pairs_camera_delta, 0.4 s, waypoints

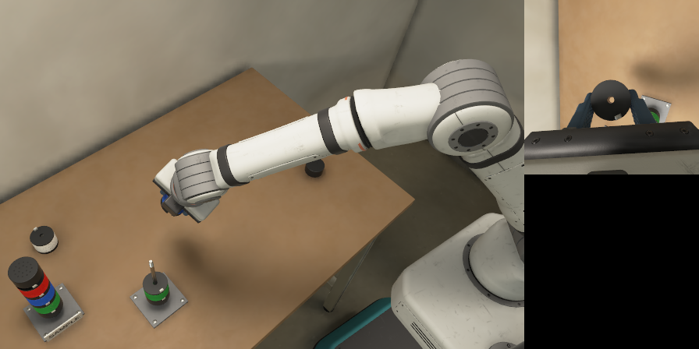R -165 49 916, -33 21 92, 72 69 11, 49. Camera 1009, 9 -59 -80

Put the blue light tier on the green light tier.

position x=-29 y=+60 z=-65 rotation rx=+16.6 ry=-4.7 rz=-41.4 grip=-10
